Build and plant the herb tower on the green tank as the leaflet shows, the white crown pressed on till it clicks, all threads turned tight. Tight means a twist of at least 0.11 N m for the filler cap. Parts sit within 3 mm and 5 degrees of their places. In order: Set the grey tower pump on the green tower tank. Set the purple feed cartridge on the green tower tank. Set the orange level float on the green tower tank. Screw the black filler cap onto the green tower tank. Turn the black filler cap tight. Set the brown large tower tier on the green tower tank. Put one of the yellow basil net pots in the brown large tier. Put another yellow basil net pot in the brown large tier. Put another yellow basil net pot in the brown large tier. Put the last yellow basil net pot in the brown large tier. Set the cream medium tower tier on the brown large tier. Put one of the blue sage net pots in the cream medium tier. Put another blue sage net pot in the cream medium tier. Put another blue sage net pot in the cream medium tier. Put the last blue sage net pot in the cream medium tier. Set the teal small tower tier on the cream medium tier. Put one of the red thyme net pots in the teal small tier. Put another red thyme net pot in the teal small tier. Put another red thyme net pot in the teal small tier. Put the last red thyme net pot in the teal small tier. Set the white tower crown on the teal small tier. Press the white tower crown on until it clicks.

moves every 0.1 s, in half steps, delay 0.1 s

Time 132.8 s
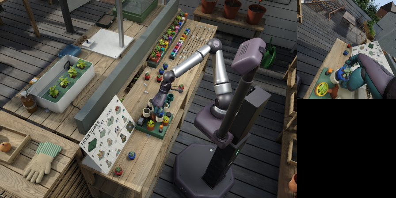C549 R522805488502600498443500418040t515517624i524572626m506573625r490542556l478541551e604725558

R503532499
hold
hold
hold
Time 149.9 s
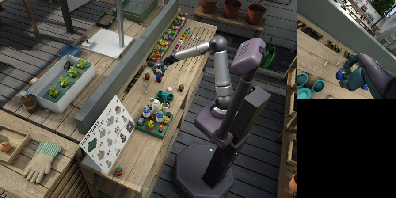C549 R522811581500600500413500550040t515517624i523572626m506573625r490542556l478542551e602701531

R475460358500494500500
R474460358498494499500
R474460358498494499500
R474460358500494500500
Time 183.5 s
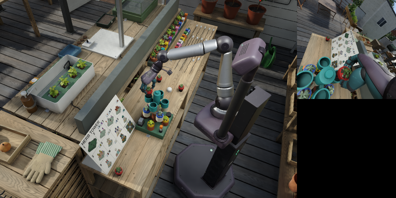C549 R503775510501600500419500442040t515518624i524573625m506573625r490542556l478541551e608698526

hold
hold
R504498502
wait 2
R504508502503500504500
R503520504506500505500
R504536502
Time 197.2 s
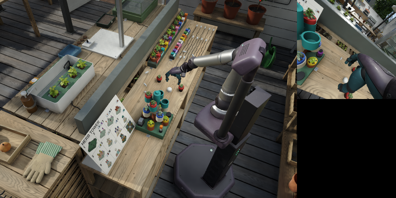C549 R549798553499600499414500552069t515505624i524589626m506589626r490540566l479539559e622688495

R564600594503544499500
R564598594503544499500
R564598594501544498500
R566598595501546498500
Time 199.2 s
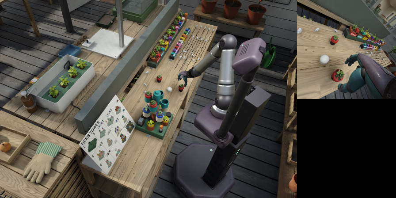C549 R573836589500600500457500590069t515505624i524589626m506589626r490540566l479539559e619706542

R501512498t500506500i500496500m500495500
R501528498
R501544498i500496500m500495500
R501554498t500505500i500495500m500495500
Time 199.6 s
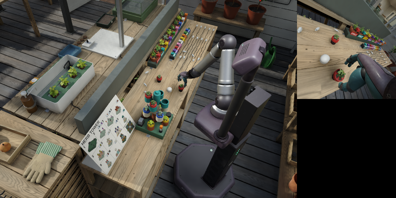C549 R573840589500600500457500590059t515510624i524585626m506584626r490540566l479539559e619708545

R501554498t500504500m500495500
R501548498t500504500i500495500m500495500
R501532498500500500500t500504500i500495500m500495500
Rt500504500i500495500m500495500
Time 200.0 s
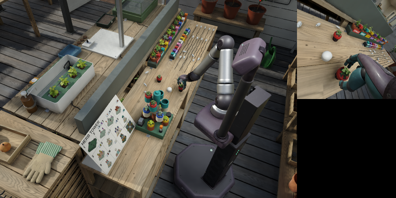C549 R573847589500600500457500590049t515515624i524579626m506578626r490540566l479539559e620715552

Rt500504500i500495500m500494500
Rt500504500i500495500m500494500
Rt500499500i500494500m500499500
Ri500499500m500499499
Rt500505500i500498500m500497499
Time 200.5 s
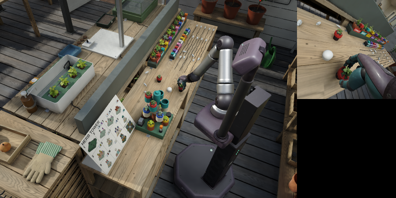C549 R573848589500600500457500590043t515516624i524573626m506574626r490540566l479539559e620716553

Rt501512499i499497499m500495499r500500497l500500498
Rt501514498i499495499m500494499
R501496498m500494498l501500497
R501480498t500513498i500493499m500492498r500500497l501501497
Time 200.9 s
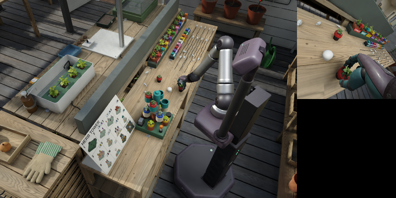C549 R573848589500600500457500590040t515518625i524573626m506573626r490540564l479539558e620716553

R500458496t500512498
R494430484500502500500r500500497l500500498
R487410467500504500500i499494499m500493498r500500497l500500498
R472400441500510500500
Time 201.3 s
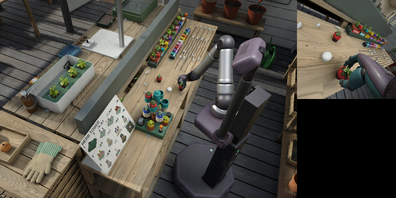C549 R572842588500600500458500591040t515518624i524573626m506572625r490540561l479540555e618708544

R463400419500514500500r500501497l500501498
R457406407500516500500
R458412405500516500500
R459416408500514500500r500501499l500501499
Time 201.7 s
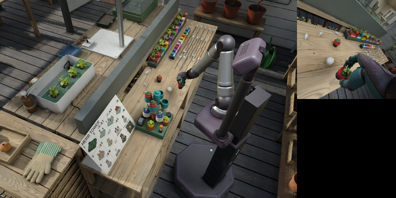C549 R567826576500600500464500593040t515518624i524573626m506573625r490541558l478540552e609695521

R459418408500514500500
R457418407499516502500
R456414400497516501500r500501499l500501499
R456412396497518501500
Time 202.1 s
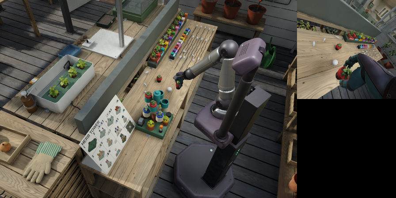C549 R559813563500600501472498596040t515518624i524573626m506573625r490541557l478541552e611690502

R456410391496518498500
R454408390496518498500
R452408390496518498500
R452408390498518499500
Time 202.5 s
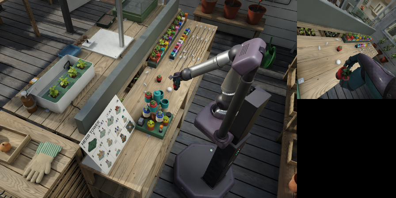C549 R552799546500600501481499598040t515518624i524573626m506573625r490542556l478542551e621688490

R450410389498518499500
R450412389498518499500
R449416386497518501500
R448420383499520502500
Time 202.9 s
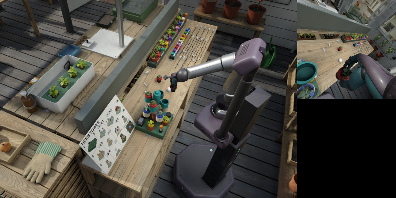C549 R544785529500600500490500600040t515518624i524573626m506573625r490542556l478542551e625688487

R446430380500520500500
R444440379500522500500
R445454382498520499500
R452472398498518499500
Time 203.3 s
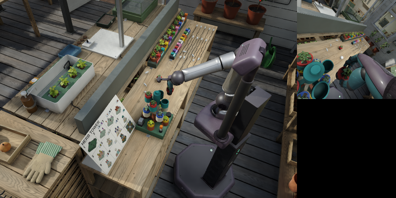C549 R535774510500600501501499600040t515518624i524573626m506573625r490542556l478542551e617688491

R468502428
R484520459500508500500
R494522484
hold
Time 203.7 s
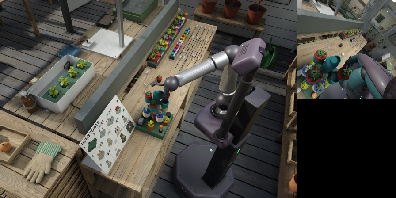C549 R530774498501600500508500600040t515518624i524573626m506573625r490542556l478542551e608689495

R503504499499500502500
hold
R502500501
hold
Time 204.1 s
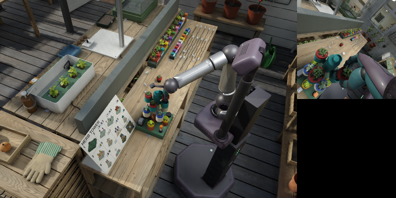C549 R530775498500600500508500600040t515518624i524573626m506573625r490542556l478542551e608689495

R501502503
R501512503
R502526505497500501500
R503540504
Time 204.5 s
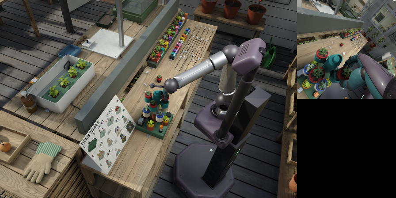C549 R529776498500600500508500600040t515518624i524573626m506573625r490542556l478542551e608690495

R503550504
R502550501
R502544501
hold
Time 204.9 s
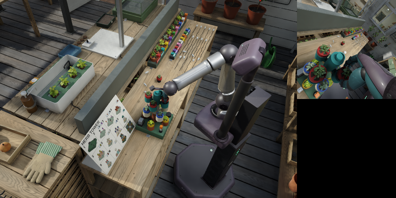C549 R529784499500600499508501600040t515518624i524573626m506573625r490542556l478542551e604690496

hold
hold
hold
R503500499
hold
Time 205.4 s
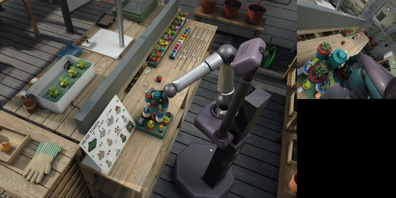C549 R529786499499600499508501600040t515518624i524573626m506572625r490542556l478542551e603691497

Rt501508499i499497499m500496499r500501500
Rt500501500i500499500m500499500r500501500
R503498499t500498500i500502500m500502500r500499500
Rt500496500i500504500m500504500r500499500
R504490500t500493500i500509500m500509500r500499501l500499501
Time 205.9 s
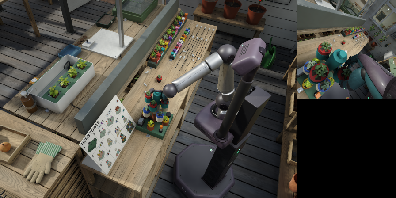C549 R529786498500600499508501600043t515516625i524574626m506574625r490542556l478542551e603691497

R504472500t500487500i500515500m500515500r500499504l500500503
R504446506500498500500t500491500i500511500m500512500l500499504
R502418519500496500500r500499507l501498506
R502406543500492500500
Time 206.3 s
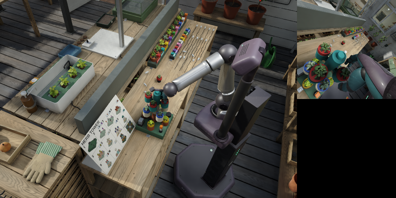C549 R529781499499600499507501600068t515505625i524588626m506588626r490541560l478541554e607690495

R500416580500486500500r500500504l500499502
R501438615500482500500t500501500r500500502l500500502
R502468638502478501500r500500502
R502496648502476501500
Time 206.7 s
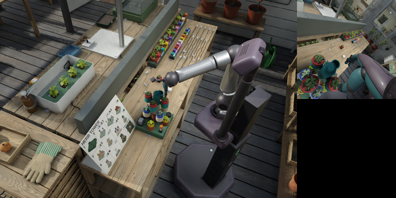C549 R529769511500600498500502600069t515505625i524588626m506589625r490540565l478540558e616689493

R502524647502474501500l501499501
R501546644502474501500
R503566640502476501500
R502580633502476501500
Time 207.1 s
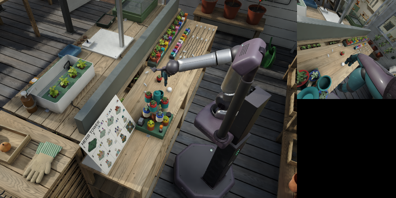C549 R529773534500600499487501599068t515505625i524588626m506589625r490540566l479539560e616689494

R502590629502478501500
R503594623502478501500
R503598621500480500500
R503600621500480500500
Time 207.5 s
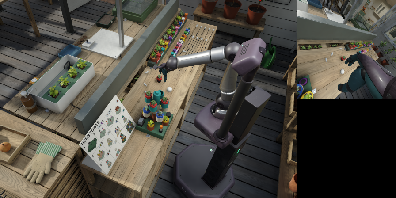C549 R529786554500600499475501597068t515505625i524588626m506589625r490540566l479539560e609690503

R502602620500480500500
R502600620501478503500
R502600618501478503500
R502600618501478503500
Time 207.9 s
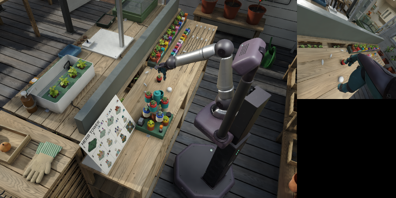C549 R528801573501600499464501593068t515505625i524588626m506589625r490540566l479539560e601695517

R502602618501480503500
R500602619502480501500
R500602619500480500500
R501598617500480500500
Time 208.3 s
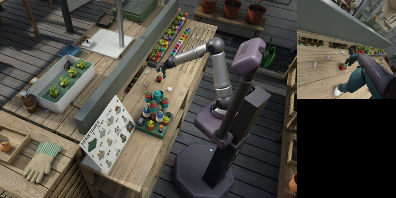C549 R529817592501600500454500589068t515505625i524588626m506589625r490540566l479539560e595705533

R501594611499480502500
R500584599501482503500
R500568580501486503500
R501548555501490503500
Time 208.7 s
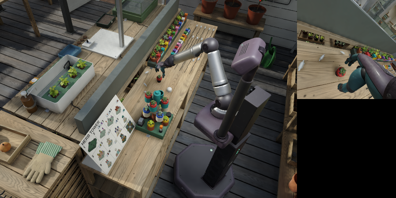C549 R529831609501600500445501583068t515505625i524588626m506589625r490540566l479539560e596719550

R501526531
hold
hold
hold
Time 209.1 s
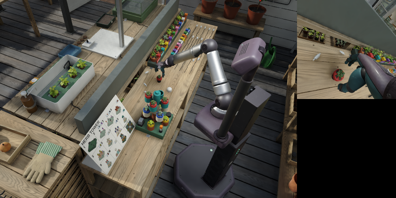C549 R528836615500600500442500581068t515505625i524588626m506589625r490540566l479539560e597723555

hold
R500514500t500504500i500496500m500495500
R500528500
R500546500t500504500i500496500m500495500e458522500
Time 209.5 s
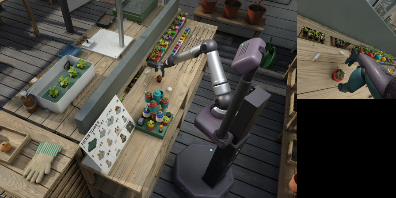C549 R528838615500600500442500581063t515508625i524585626m506585626r490540566l479539560e596724555

R500554500t500504500i500495500m500495500
R500554500t500504500m500495500
R500548500t500504500i500495500m500495500
R500532500t500504500i500495500m500495500
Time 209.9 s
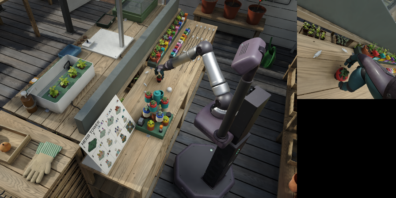C549 R528846615500600500442500581053t515512625i524580626m506580626r490540566l479539560e589728554

Rt500504500i500495500m500495500
Rt499504500i500495500m500495500
R503500499t499504500i500495500m500495500
Rt500504500i500494500m500495500
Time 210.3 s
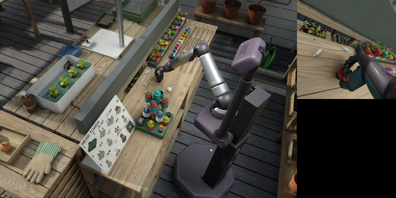C549 R528848615500600500442500581043t515516625i524574626m506574626r490540566l479539560e586729554

Rt500499500i500494500m501500500
Rt500504499i500499499m500498499
Rt501509499i499498499m500497499r500500498l500501498
Rt501514498i499497499m500494498r500500497l500500497
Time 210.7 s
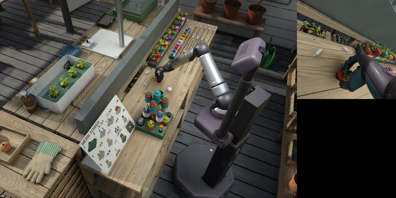C549 R528848615500600500442500581042t515516624i524573625m506573625r490540566l479539559e586729554

R501494498i499495499l501500497
R501478498t501513498i499493499m500493498r500500497l501500497
R502456496t501512498r500500497
R502428481l500500498
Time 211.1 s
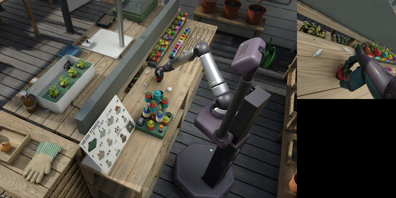C549 R528846615500600500442500581040t515517624i524572625m506573625r491540562l479539555e588728554

R501410461r500500497l500500498
R498400428e529422443
R495402403r499500497l500501498
R494406385
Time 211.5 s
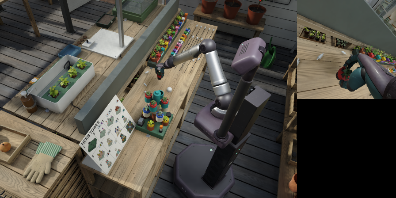C549 R527832607500600500442500581040t515517624i524572625m506573625r491540559l479540553e594716547

R495408378
R497408377t500512498r500501499l500501499
R496408377
R496410375
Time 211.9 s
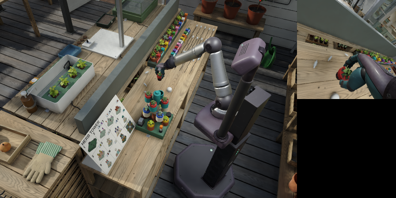C549 R526817588500600500442499581040t515517624i524572625m506573625r490541557l478541552e597704532

R496410377i500494499r500501499l500501499
R496410377
R496410377
R496410377r500501499
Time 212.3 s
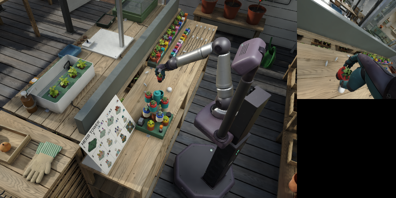C549 R525803569499600500442499582040t514517624i524572625m506573625r490541557l478542551e605695518

R496410377
R496410377
R496408377
R496408377
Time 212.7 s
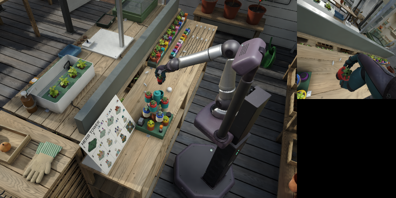C549 R524789550499600500442499582040t514517624i524572625m506573625r490542556l478542551e613690503

R496408375
R496408377
R495414378
R495438387
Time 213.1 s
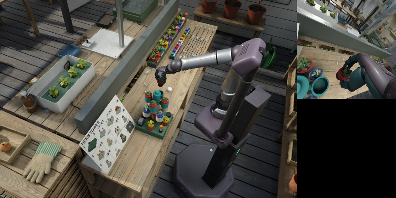C549 R523775530500600500442500582040t514517624i524572625m506573625r490542556l478542551e621688491

R497468402
R500504434t502513498i499494499r499501500
R502528463
R501530487
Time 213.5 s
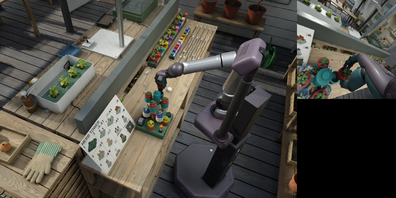C549 R522773518500600500442500582040t515517624i524572625m506573625r490543556l478542551e623688488

hold
hold
hold
hold
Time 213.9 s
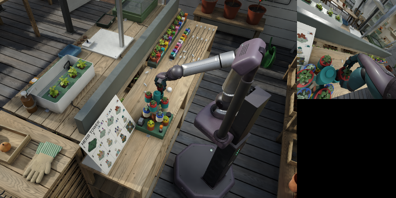C549 R522775517500600500442500581040t515517624i524572625m506573625r489543556l478542551e622688489

hold
hold
R505498503
R505498504
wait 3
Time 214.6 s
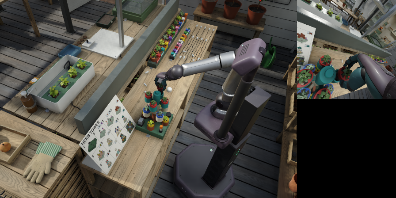C549 R522775518500600500442500581040t515517624i524572625m506573625r489543556l478542551e622688489

hold
R502510501
R500520500
R500538500
R500550500
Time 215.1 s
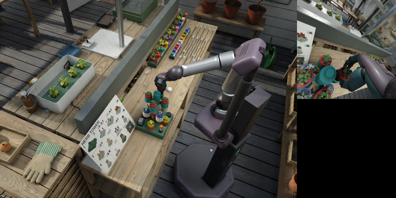C549 R522778518500600500442500581040t515517624i524572625m506573625r489543556l478542551e621688491

R502554501
R502548501
R502532501
hold
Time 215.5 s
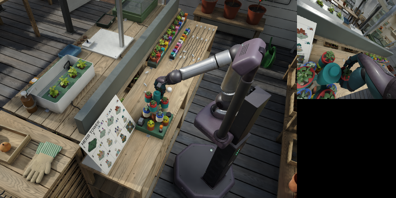C549 R522786518500600500442500581040t515517624i524572625m506573625r489543556l478542551e617689495

R504506502
hold
hold
hold
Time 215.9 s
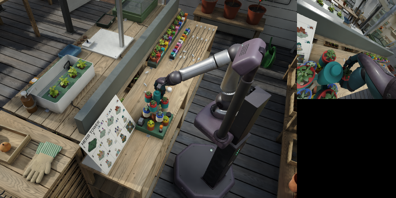C549 R522787518500600500442500581040t515517624i524572625m506573625r489543556l478542551e616689496

Rt500506499i499497499m500497499
R503498499t499500500i500499500m500499500
Rt500498500i500502500m500502500
R503494499t500496500i500505500m500505500
R502478501t501491500i500513500m500513500r500499502l500499501
R506462505t500491500i500512500m500512500r500500504l501497503
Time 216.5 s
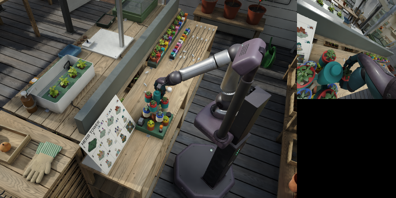C549 R522786518500600500442500581047t515514624i524576625m506576625r489543556l478542551e617689495

R525466523t500495500m500508500r500499503l500499504
R548486544t500499500r500498506l501499503
R571522566l500501504
R583554578r500499505l501499505
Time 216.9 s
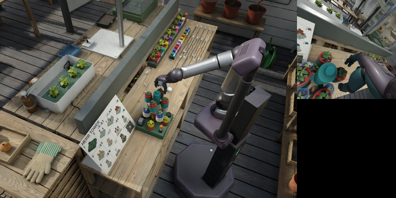C549 R526782521500600500442500581064t515507624i524586625m506586625r490541562l478540555e622688489

R588576585r500500502
R588586591r500500502
R583590596
R575592599
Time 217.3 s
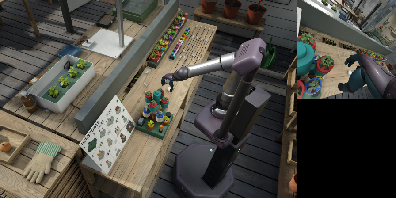C549 R538793535500600500442500581064t515507624i524586625m506586625r490540565l479539559e622688489

R563592602
R550590605
R537588605
R526586605
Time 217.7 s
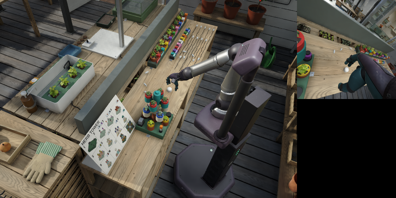C549 R548808551500600500442500582064t515507624i524586625m506586625r490540566l479539559e615690503

R516584607
R507584613e476556652
R497586620e489570660
R494586623
